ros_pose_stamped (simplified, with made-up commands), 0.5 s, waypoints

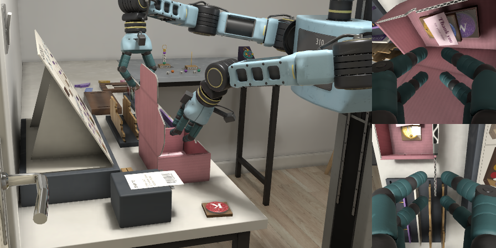R 586 -138 207, -1 17 -99, 100 1 0, 16, tips 19 -16 131, 19 16 131, -19 16 131, -19 -16 131. L 507 38 117, 27 -58 -77, 41 79 -46, 16, tips 19 16 131, 19 -16 131, -19 -16 131, -19 16 131. Base. Camera 852 1167 508, -29 -91 -30, -96 29 3
right_pose: {position: {x: 0.5855, y: -0.1381, z: 0.2072}, orientation: {x: -0.703, y: -0.706, z: -0.059, w: 0.063}}
right_gripper: {position: 0.0160}
right_thumb: {thumb_x: 0.0186, thumb_y: -0.0159, thumb_z: 0.1312}
right_index: {index_x: 0.0186, index_y: 0.0163, index_z: 0.1308}
right_middle: {middle_x: -0.0186, middle_y: 0.0161, middle_z: 0.1309}
right_ring: {ring_x: -0.0186, ring_y: -0.0161, ring_z: 0.1309}
left_pose: {position: {x: 0.5074, y: 0.0377, z: 0.1172}, orientation: {x: 0.161, y: 0.926, z: -0.282, w: 0.192}}
left_gripper: {position: 0.0158}
left_thumb: {thumb_x: 0.0186, thumb_y: 0.0163, thumb_z: 0.1311}
left_index: {index_x: 0.0186, index_y: -0.0157, index_z: 0.1311}
left_middle: {middle_x: -0.0186, middle_y: -0.0158, middle_z: 0.1309}
left_ring: {ring_x: -0.0186, ring_y: 0.0159, ring_z: 0.1308}
base: {forward: 0.0000, left: 0.0000, turn_left: 0.000}

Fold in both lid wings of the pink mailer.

right_pose: {position: {x: 0.5854, y: -0.1381, z: 0.2070}, orientation: {x: -0.703, y: -0.706, z: -0.060, w: 0.062}}
right_thumb: {thumb_x: 0.0186, thumb_y: -0.0166, thumb_z: 0.1307}
right_index: {index_x: 0.0186, index_y: 0.0156, index_z: 0.1310}
right_middle: {middle_x: -0.0186, middle_y: 0.0164, middle_z: 0.1310}
right_ring: {ring_x: -0.0186, ring_y: -0.0157, ring_z: 0.1310}
left_pose: {position: {x: 0.5129, y: 0.0674, z: 0.1483}, orientation: {x: 0.635, y: 0.721, z: -0.120, w: 0.250}}
left_gripper: {position: 0.0155}
left_index: {index_x: 0.0186, index_y: -0.0156, index_z: 0.1310}
left_middle: {middle_x: -0.0186, middle_y: -0.0162, middle_z: 0.1309}
left_ring: {ring_x: -0.0186, ring_y: 0.0160, ring_z: 0.1308}
base: {forward: 0.0001, left: -0.0001, turn_left: 0.000}
